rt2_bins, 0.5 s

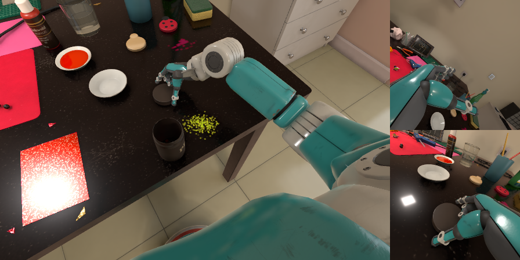R 415 -126 16, -4 56 -83, 100 7 0, 47, tips 10 -8 81, 10 69 82, 4 29 49, -6 26 43, -14 26 39. L 365 118 308, 53 -84 14, -85 -53 5, 63, tips 10 8 81, 14 -69 82, 3 -70 83, -8 -70 80, -19 -69 68. Camera 111 -32 385, 43 -24 -87, -49 -87 0

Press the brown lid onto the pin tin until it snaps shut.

0 128 128 125 128 128 128 95 128 133 129 128 122 129 128 128 128 128 128 128 128 128 128 128 128 128 128 128 128 0 128 128 128 128 128 128 128 128 128 128 128 128 128 128 128
